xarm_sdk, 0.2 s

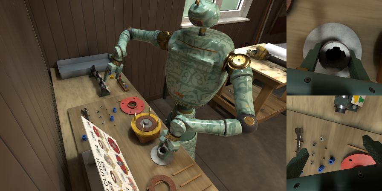R 395 -418 198, 29 -17 -94, -95 -13 -27, 110. L 508 152 42, 33 -14 -93, -38 -92 0, 52. Base. Camera 988 414 832, -60 -52 -61, -69 72 5
right.set_servo_cartesian([394.9, -418.0, 198.3, -164.0, -11.8, -85.6])
right.set_gripper_position(850)
left.set_servo_cartesian([507.7, 152.4, 42.2, 180.0, -20.9, -22.5])
left.set_gripper_position(399)
base.move(0.0, 0.0, 0.0)

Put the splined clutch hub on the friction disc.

right.set_servo_cartesian([394.7, -418.1, 198.5, -163.9, -11.8, -85.6])
left.set_servo_cartesian([507.6, 147.3, 74.7, 180.0, -21.1, -22.5])
left.set_gripper_position(233)
base.move(-0.1, 0.2, 0.0)
